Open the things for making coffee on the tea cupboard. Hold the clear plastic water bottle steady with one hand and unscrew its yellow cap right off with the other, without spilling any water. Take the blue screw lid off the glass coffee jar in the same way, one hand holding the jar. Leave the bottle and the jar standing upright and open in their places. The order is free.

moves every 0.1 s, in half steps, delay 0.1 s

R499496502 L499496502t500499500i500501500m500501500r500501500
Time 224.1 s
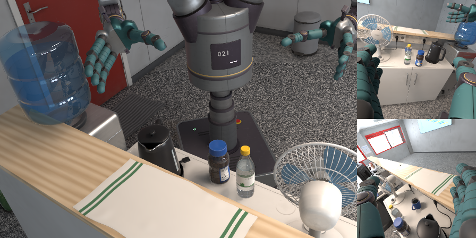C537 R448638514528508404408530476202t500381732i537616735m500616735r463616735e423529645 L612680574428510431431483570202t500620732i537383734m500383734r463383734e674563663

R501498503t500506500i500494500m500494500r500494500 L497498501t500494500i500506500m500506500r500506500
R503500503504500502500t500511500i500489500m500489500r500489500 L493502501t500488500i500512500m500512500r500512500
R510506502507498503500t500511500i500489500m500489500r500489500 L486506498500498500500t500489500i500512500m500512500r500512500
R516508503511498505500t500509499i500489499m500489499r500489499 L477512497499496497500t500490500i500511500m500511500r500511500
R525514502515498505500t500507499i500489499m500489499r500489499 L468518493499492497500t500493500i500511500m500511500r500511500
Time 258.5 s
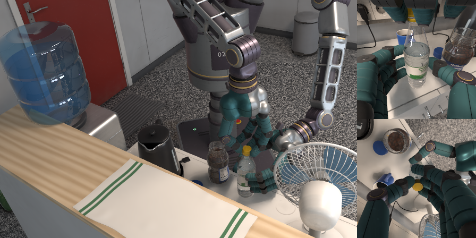C537 R536712489501600500593499537013t500481730i537499729m500523734r463517735e478583576 L540746488418526450448499585052t500542731i537463734m500462733r463461733e628632596

R499492502499502502500
R499494502499498502500
R496492500499472502500
R492492499500442500500
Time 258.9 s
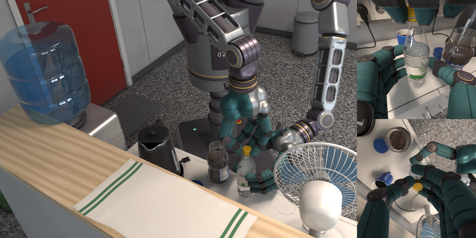C537 R536712489500600500592500539013t500481730i537499729m500523734r463517735e478583576 L540746488417526450448499586052t500542731i537463734m500462733r463461733e628632596

R490492493500418500500
R491492491498406499500
R494492489498402499500
R496492489498402499500e502530490
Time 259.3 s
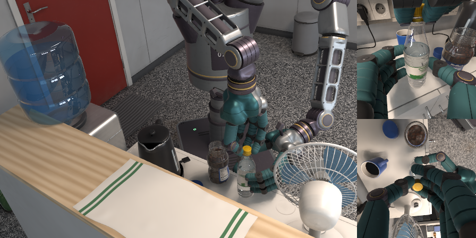C537 R535712487500600501554499584013t500481730i537499729m500523734r463517735e475588575 L540746488417526450448500586052t500542731i537463734m500462733r463461733e628632596

R499492488498402499500
R503492488498402499500
R505492489498402499500
R505492489496402498500
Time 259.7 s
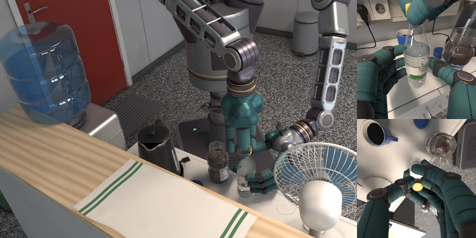C537 R535712485500600501485499599013t500481730i537499729m500522734r463517735e475593573 L540746488417526450448500586052t500542731i537463734m500462733r463461733e628632596

R506492492496402498500
R510490493496402498500
R513490495498402499500
R514492498498402499500
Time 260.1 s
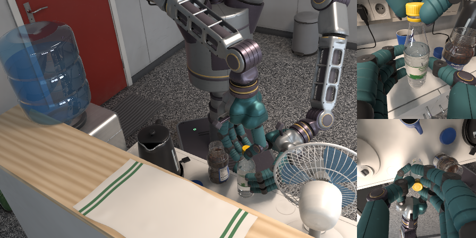C537 R536712482500600501423499564013t500481731i537499729m500522734r463516735e475598572 L540746487417526450448500586052t500542731i537463734m500462733r463461733e628632596

R513492499499400497500
R513490501499398497500
R513490506499398497500
R514490508499398497500
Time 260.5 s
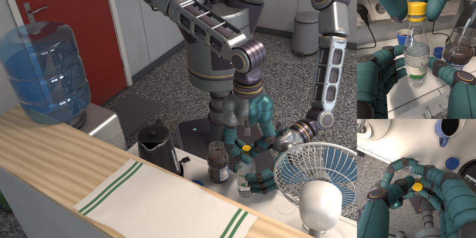C537 R539712482499600501400499495013t500480731i537499729m500522734r463516735e475602571 L540746488417526450448500586052t500542731i537463734m500462733r463461733e628632596

R513490510499398497500
R510490511499396497500
R507490514499396497500
R506490516501398498500
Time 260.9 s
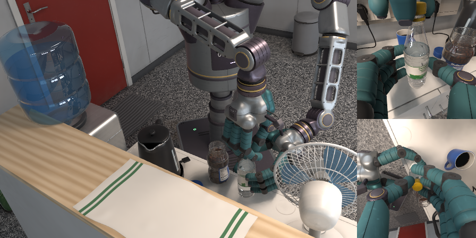C537 R541712483500600500431499428013t500480731i537499729m500522734r463516735e473603571 L540746488417526450448500586052t500542731i537463734m500462733r463461733e628632596

R503490517501398498500
R501490518503398499500
R497496516502402501500
R496498514502416501500t500520491m500483493r500482492
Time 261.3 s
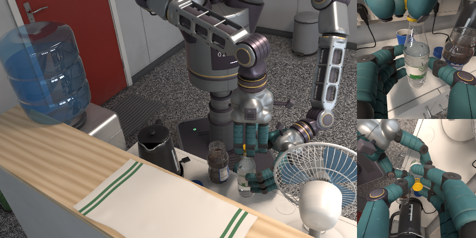C537 R542711486500600500498500400013t500481730i537499729m500522734r463517735e470604571 L540746488417526450448500586052t500542731i537463734m500462733r463461733e628632596

R495496511500438500500
R497490507500468500500 Li500512496m500512498r500515497
R498488504
hold
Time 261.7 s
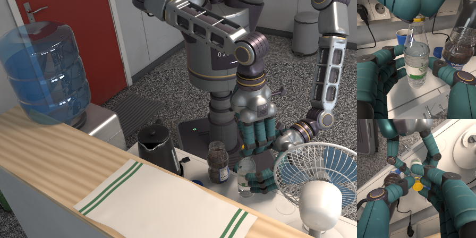C537 R542710488500600499536499407013t500481730i537499729m500522734r463516735e468604572 L540746488417526450448500586052t500542731i537463734m500462734r463461733e628632596

hold
hold
hold
hold
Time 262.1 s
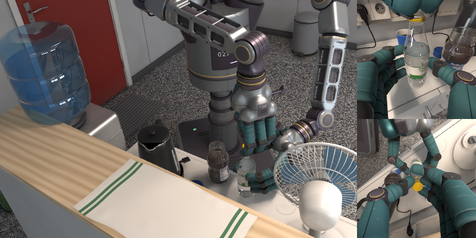C537 R542710488500600500535500406013t500481730i537499729m500522734r463516735e468604571 L540746488417526450448500586052t500542731i537463734m500462734r463460734e628632596

R499498502
hold
hold
hold
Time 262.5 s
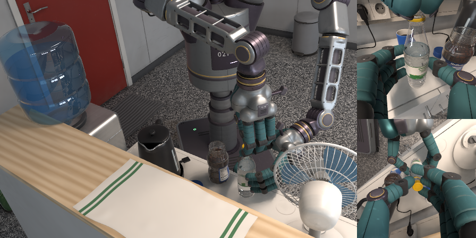C537 R542710488500600500535500406013t500481730i537499729m500522734r463516735e469604571 L540746488417526450448500586052t500542731i537463734m500462734r463460734e628632596

R499488502 Lt500484496i500507498m500508498r500509498
R499478502500502500500 Lt500497500i500501500m500501500r500502500
R496466500500512500500 Lt500501500i500499500m500499500r500499500
R484462497500528500500 Lt500501500i500499500m500499500r500499500
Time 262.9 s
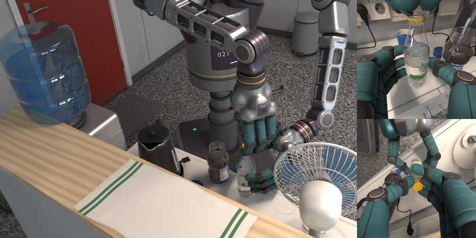C537 R542707488500600500534500406013t500481730i537499729m500522734r463516735e468603572 L540746488417526450448500586055t500544732i537462734m500461734r463460734e628632596

R457460488500556500500 Lt500501500i500498500m500498500r500498500
R429466477501580498500 Lt500501500i500498500m500498500r500498500
R413480470501596498500 Lt500507499i500490500m500492500r500493500
R408498470503604499500 L499494502t500512499i500487500m500489500r500488500
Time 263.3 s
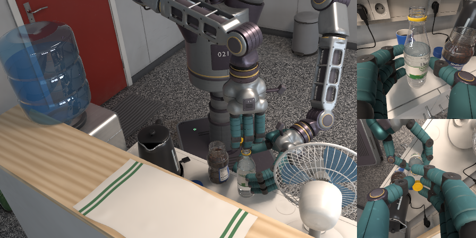C537 R532700484500600499489499401013t500481730i537499729m500522734r463516735e463598574 L540746488417526450449500586060t500546732i537460734m500458734r463457734e628633596

R417528474502606501500 L509492509r500491500
R432550476499606502500 L525488518t500505500r500496500
R454572486499604502500 L550482531
R470582493499602502500 L568474543
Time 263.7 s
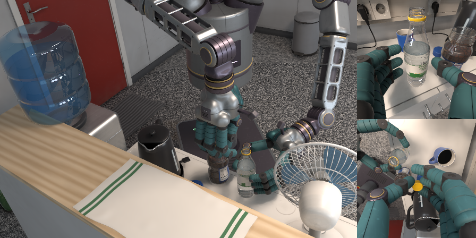C537 R516708478500600501423501436013t500481730i537499729m500522734r463516735e459602573 L543745490418526450448500585080t500557731i537448734m500448734r463447734e632630598

R487590499497600501500 L579466548
R496590500497600503500 L579460548
R501590503497600503500e529540489 L577454547
R503590503497598503500t500519492m500482493r500481492 L573450548
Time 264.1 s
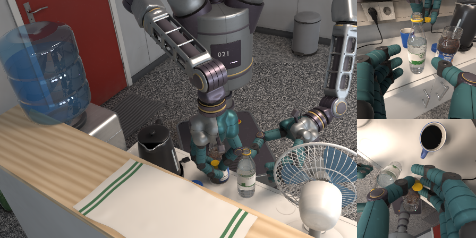C537 R512727477500600502400500505013t500481730i537499729m500522734r463516735e462610572 L559739499418526449447500585080t500556731i537448734m500448734r463447734e644620604

R503586503497586501500 L568450543
R500582504496568500500 L560452537
R500574504496542500500 L544462528e510474511
R500566504496520500500 L527472518
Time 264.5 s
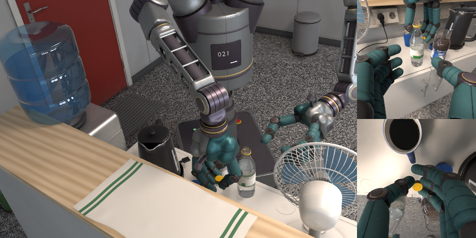C537 R512745477500600501420499560013t500481730i537499729m500522734r463516735e465619570 L573730507418527449447500585080t500556731i537448734m500448734r463447734e651609610

R501556503 L509484509
R499550502
R500538500 L499496502
R500530504
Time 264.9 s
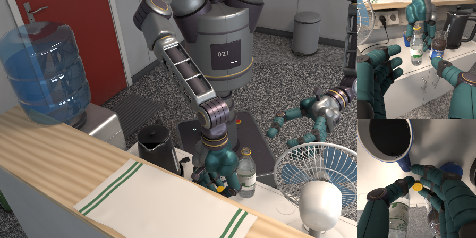C537 R513757477500600500423500563013t500481730i537499729m500522734r463516735e468626570 L575727509417526450448500585080t500556731i537448734m500448734r463447734e651608610

R498518504
R498510504
L499496502
R499502502500500500500
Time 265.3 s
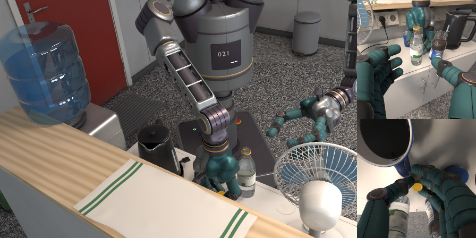C537 R513761477500600500422500563013t500481730i537499729m500522734r463516734e468628570 L575727509417526450448500586080t500556731i537448734m500448734r463447734e651608610

hold
hold
hold
hold
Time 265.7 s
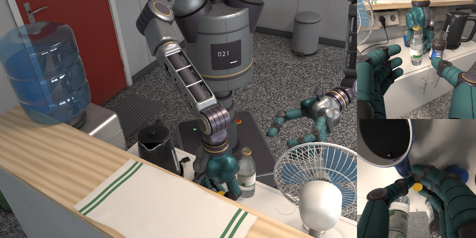C537 R513761477500600500423500563013t500481730i537499729m500522734r463516734e468628570 L575727509417526450448500586080t500556731i537448734m500448734r463447734e651609610

hold
L498498499
hold
hold
hold
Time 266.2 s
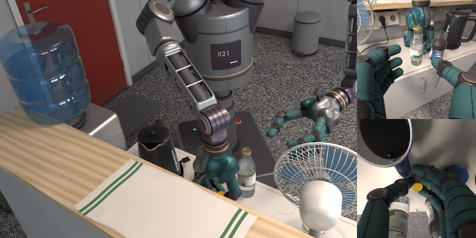C537 R513761477500600500423500563013t500481730i537499729m500522734r463516734e468628570 L575728509417526450448500586080t500556731i537448734m500448734r463447734e651609610

Rt500512495m500488496r500487495
Rt500503499m500497499r500497499
Rt500499500i500501500m500501500r500501500
Rt500499500i500502500m500502500r500502500
Rt500498500i500503500m500502500r500502500
Rt500498500i500503500m500503500r500502500
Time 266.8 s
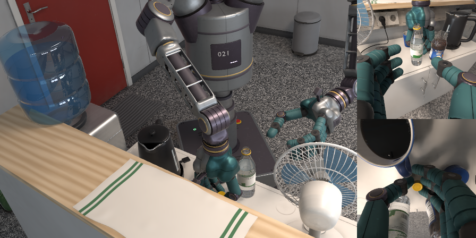C537 R513761477500600500423500563016t500479731i537500729m500524734r463518734e468628570 L575728509417526450448500586080t500556731i537448734m500448734r463447734e651609610

Rt500492500i500513502m500508500r500509500
Rt500485501i500523504m500513500r500515500
Rt500483501i500524504m500514500r500516500
Rt500484502i500518504m500512501r500514501
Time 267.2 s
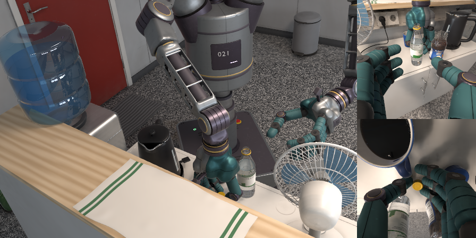C537 R513761477500600500423500563032t500471730i537517731m500532734r463527734e468628570 L575728509417526450448500586080t500556731i537448734m500448734r463447734e651609610

Rt500488502m500508501
Rt500497502i500505502m500500501r500501501
Rt500502501m500497501r500497501
Rt500504500m500496500r500496500
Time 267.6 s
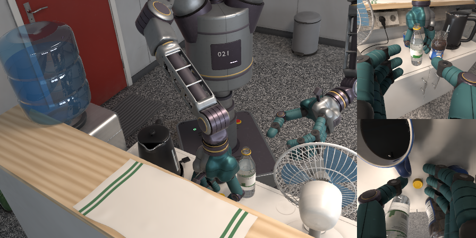C537 R513761477500600500423500563049t500462732i537529734m500540735r463536735e468628570 L575728509417526450448500586080t500556731i537448734m500448734r463447734e651609610

Rt500504500i500501500m500495500r500495500
Rt500504500m500494500
hold
Rt500505498i500498499m500498499r500497499
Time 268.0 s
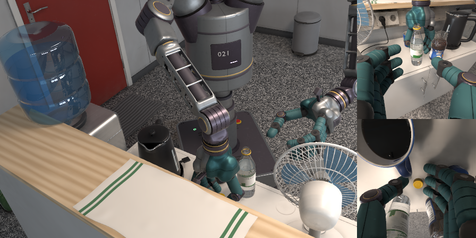C537 R513761477500600500423500563041t500465732i537531735m500534735r463531735e468628570 L575728509417526450448500586080t500556731i537448734m500448734r463447734e651609610

Rt500511496i500495498m500496498r500494498
Rt500513496i500494498m500495498r500493498
Rt500508498i500496499m500497499r500496499
Rt500494503i500504502m500501502r500504502
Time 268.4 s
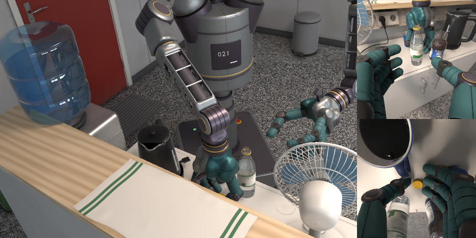C537 R512761477500600500423500563026t500475729i537526733m500529733r463526733e468628570 L575728509417526450448500586080t500556731i537448734m500448734r463447734e651609610

Ri500506502r500507502
Ri500507502r500507502
Rt500494502i500506502m500502502r500506502
Rr500504501
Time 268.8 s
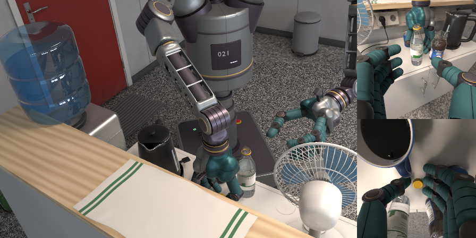C537 R513761477500600500423500563031t500470731i537531734m500530734r463531735e468628570 L575728509417526450448500586080t500556731i537448734m500448734r463447734e651609610

Rt500495501
Rt500496501m500503501
R499500506t500496501m500503500
R499492506i500502501r500501500
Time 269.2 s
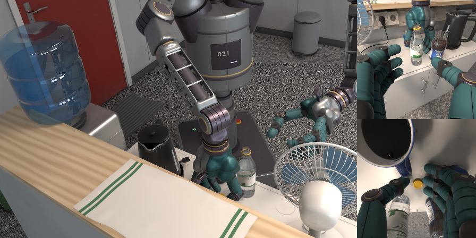C537 R513760477500600500423500563036t500466732i537532735m500531735r463533735e468628570 L575728509417526450448500586080t500556731i537448734m500448734r463447734e651609610

R499478506i500501500r500499499
R500454504t500499500i500499500m500499500r500498500
R498426504t500502499i500498499r500498499
R500402504i500498499m500498499r500498500
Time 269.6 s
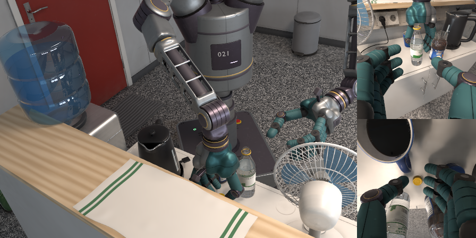C537 R513753478500600499423500563039t500464732i537533735m500532735r463532735e465621570 L575728509417526450449500586080t500556731i537448734m500448734r463447734e651609610

R500388509
R502378514
R503372519500500500500
R505372524497500501500
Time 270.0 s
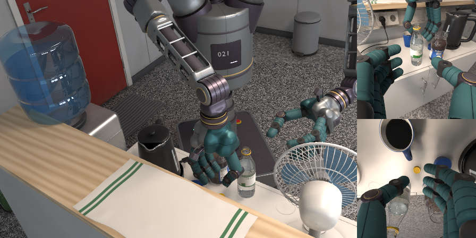C537 R513730480500600498423501563036t500466732i537531735m500530734r463531735e459604573 L575728509417526450449500586080t500556731i537448734m500448734r463447734e651609610

R507374534492500503500
R511380544484500506500
R513386554477500507500e471388546
R516398568475500507500
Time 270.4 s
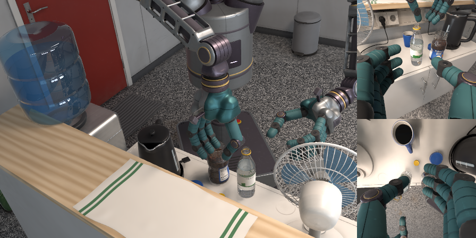C537 R515706487496599484423507563036t500466732i537531735m500530734r463531735e452579582 L575728509417525451449500586080t500556731i537448734m500448734r463447734e651609610

R516414577475500507500
R515440575475500507500
R515462566477500507500
R509482550482500505500
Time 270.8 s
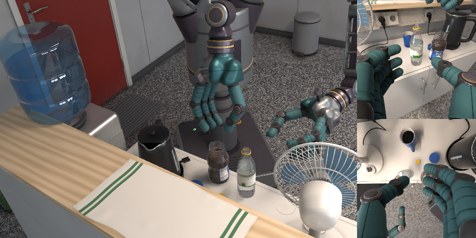C537 R518693501492593464422517560036t500466732i537531735m500530734r463531735e450557595 L575727509417525450449500586080t500556731i537448734m500448734r463447734e651609610

R508490532489500504500
R500496515497500503500
hold
hold
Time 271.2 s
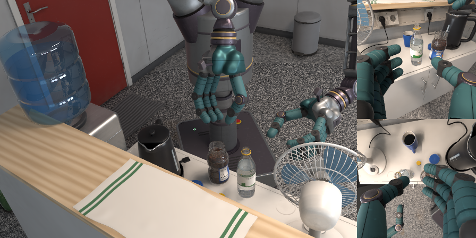C537 R519692505490590458422519559036t500466732i537531735m500530734r463531735e452552597 L575728509417526450449500586080t500556731i537448734m500448734r463447734e651609610

hold
hold
hold
hold
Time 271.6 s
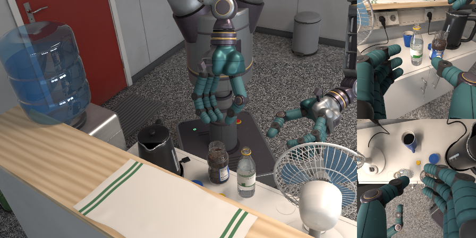C537 R519692505490591459422518559036t500466732i537531735m500530734r463531735e452553597 L575728509417526450448500586080t500556731i537448734m500448734r463447734e651609610

hold
hold
hold
hold
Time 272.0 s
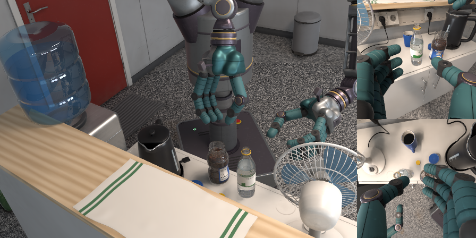C537 R519692505490591459422518559036t500466732i537531735m500530734r463531735e452553597 L575728509417526450448500586080t500556731i537448734m500448734r463447734e651609610

hold
hold
hold
hold
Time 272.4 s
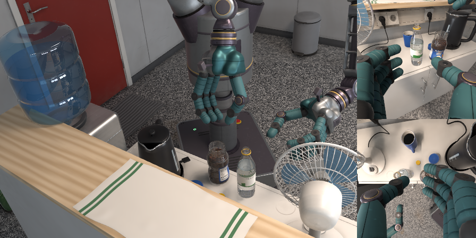C537 R519692505490591459422518559036t500466732i537531735m500530734r463531735e452553597 L575728509417526450448500586080t500556731i537448734m500448734r463447734e651609610

done
